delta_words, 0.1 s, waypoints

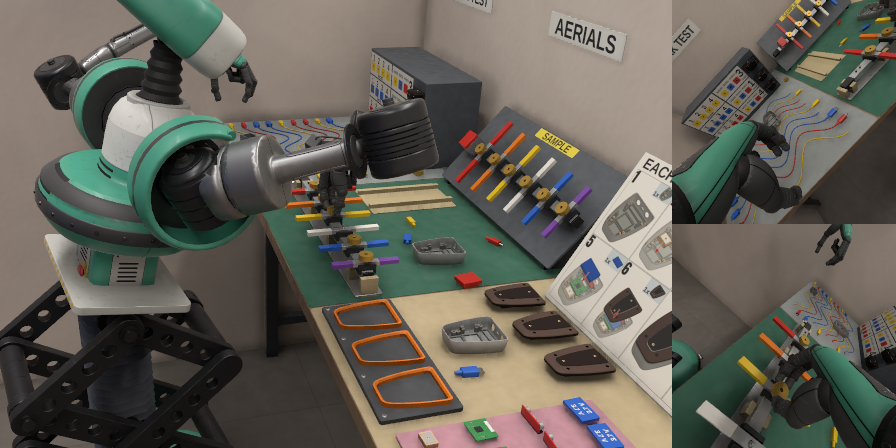R 18 597 1357, 0 100 0, -41 0 91, 16, tips 16 33 123, 24 64 125, 5 63 124, -10 41 57, -22 42 52. L -237 497 1784, 0 100 1, -100 0 -5, 50, tips 15 -14 125, 24 -79 125, 7 -80 125, -10 -40 66, -21 -39 59. Base. Camera 670, 1 42 91, 100 -4 0

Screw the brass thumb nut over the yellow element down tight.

R up 1 away 1 cw 30 close 15t503527489i497485495m499485493r499501499l501499501 L away 1 cw 1 close 1t500501500m500500500r500500500l500500500 B500500500
